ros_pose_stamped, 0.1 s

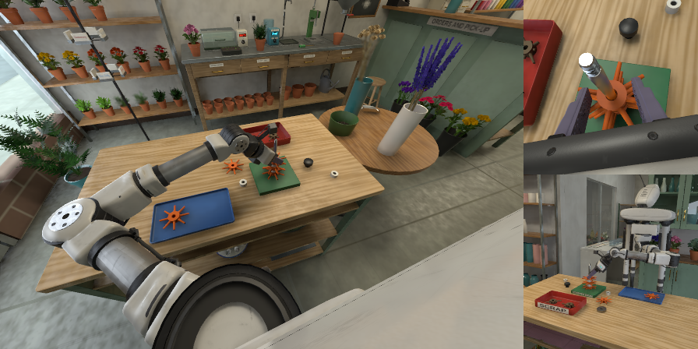R 682 -248 108, 22 -67 -71, -95 -32 1, 52. Base. Camera 243 -28 559, 62 -24 -75, -36 -93 0
pose: {position: {x: 0.6819, y: -0.2476, z: 0.1083}, orientation: {x: 0.751, y: -0.540, z: 0.307, w: 0.224}}
gripper: {position: 0.0521}
base: {forward: 0.0000, left: 0.0000, turn_left: 0.000}

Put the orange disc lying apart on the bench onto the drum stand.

pose: {position: {x: 0.6819, y: -0.2476, z: 0.1094}, orientation: {x: 0.751, y: -0.540, z: 0.307, w: 0.224}}
gripper: {position: 0.0571}
